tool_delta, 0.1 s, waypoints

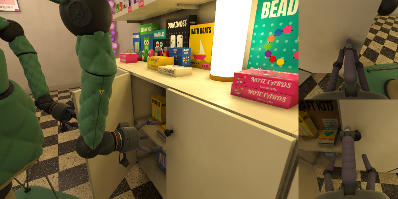R 8 344 548, 81 24 54, 58 -49 -65, 91. L -305 334 652, 87 28 -41, -24 -47 -85, 27. Camera 490, -1 34 94, 100 4 0

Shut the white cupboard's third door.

R487581466512491498511 L520507580521513492473
